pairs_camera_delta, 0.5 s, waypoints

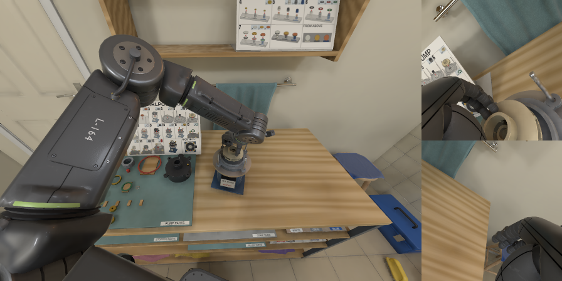R 477 70 260, 0 74 67, 31 -64 71, 81, tips 13 -10 103, 18 89 104, 3 90 105, -11 90 102, -24 88 86. L 90 33 565, 0 74 67, 36 63 -69, 44, tips 13 -11 105, 19 -67 105, 6 -67 105, -8 -33 56, -18 -33 50. Base. Head 18 42. Camera 610, 0 -74 -67

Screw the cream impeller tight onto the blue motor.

R: position x=+1 y=+0 z=+0 rotation rx=+0.1 ry=+0.0 rz=+0.0 | L: position x=+1 y=+0 z=+0 rotation rx=-0.1 ry=-0.1 rz=+0.1 grip=-9 thumb thumb_x=+1 thumb_y=-9 thumb_z=-2 index index_x=+0 index_y=+6 index_z=+0 middle middle_x=+0 middle_y=+6 middle_z=-1 ring ring_x=+0 ring_y=+0 ring_z=+0 little little_x=+0 little_y=+0 little_z=+0 | base forward=+0 left=+0 turn_left=+0.0
